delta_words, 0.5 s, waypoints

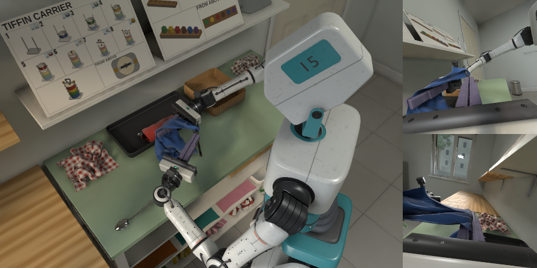R -160 1007 924, -74 8 -67, -68 -4 73, 4. L -17 989 882, 44 -18 88, 90 4 -44, 2. Base. Camera 1942, 0 74 67, 100 0 0

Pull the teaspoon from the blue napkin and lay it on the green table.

R left 1 up 21 away 13 tipnear 1 tipright 1 close 4 L right 19 down 1 near 8 tipaway 1 cw 3 tipleft 1 close 2 B500500500
